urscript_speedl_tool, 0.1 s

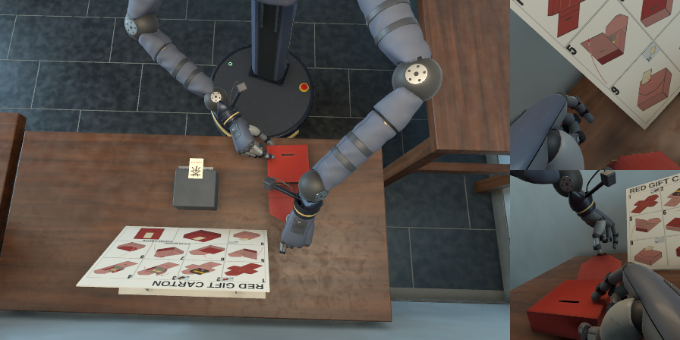R 51 1037 322, 81 53 -25, -3 -39 -92, 19, tips 16 24 124, 16 73 125, 6 44 67, -10 42 59, -22 41 54. L 95 1002 68, 0 100 1, 29 -1 96, 43, tips 15 -7 119, 15 -86 120, 7 -44 74, -10 -40 65, -22 -39 59. Camera 1075, 0 97 24, 100 0 0

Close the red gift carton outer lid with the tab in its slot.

speedl(in_tool([0.000, 0.000, 0.000, 0.00, 0.00, 0.00]), a=5) # right
rq_move(243) # right
set_thumb([0.000, 0.000, 0.000]) # right
set_index([0.000, 0.000, 0.000]) # right
set_middle([0.000, 0.000, 0.000]) # right
set_ring([0.000, 0.000, 0.000]) # right
set_little([0.000, 0.000, 0.000]) # right
speedl(in_tool([-0.008, 0.000, 0.007, 0.00, 0.00, 0.00]), a=5) # left
rq_move(141) # left
set_thumb([0.000, 0.000, 0.000]) # left
set_index([0.000, 0.000, 0.000]) # left
set_middle([0.000, 0.000, 0.000]) # left
set_ring([0.000, 0.000, 0.000]) # left
set_little([0.000, 0.000, 0.000]) # left
